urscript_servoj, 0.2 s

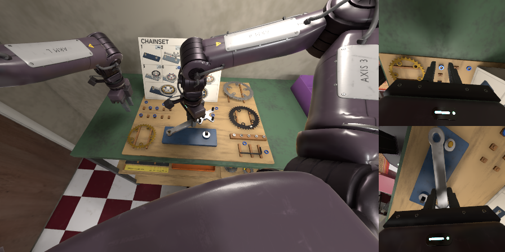R joints 119 37 -117 116 -72 17 66, 430 -142 943, 0 0 -100, 98 18 1, 26. L joints 113 5 -134 60 -63 39 33, 621 110 934, 0 0 -100, 92 -39 0, 30. Torso joints 687. Base. Camera 125 -25 1387, 53 -19 -83, -33 -94 0
servoj([2.0783, 0.6420, -2.0373, 2.0188, -1.2582, 0.2893, 1.1470]) # right
rq_move(195) # right
servoj([1.9642, 0.0953, -2.3392, 1.0558, -1.1026, 0.6833, 0.5737]) # left
rq_move(185) # left
set_torso([0.687])
set_base([0.000, 0.000, 0.0000])

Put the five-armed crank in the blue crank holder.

servoj([2.0712, 0.6546, -2.0290, 2.0859, -1.2542, 0.2728, 1.5982]) # right
rq_move(255) # right
servoj([1.9626, 0.0944, -2.3397, 1.0542, -1.1017, 0.6829, 0.5736]) # left
set_torso([0.688])
set_base([0.000, 0.000, -0.0001])
